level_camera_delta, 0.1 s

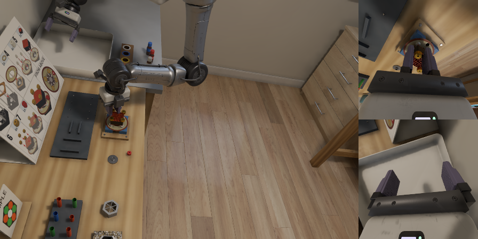R -345 729 1085, -25 68 -69, -97 -19 15, 94. L -65 778 743, 0 100 0, 83 0 55, 21. Base. Camera 1657, 17 71 68, 97 -23 0

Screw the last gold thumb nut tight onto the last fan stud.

R500500500 L500500500500438500500 B500500500
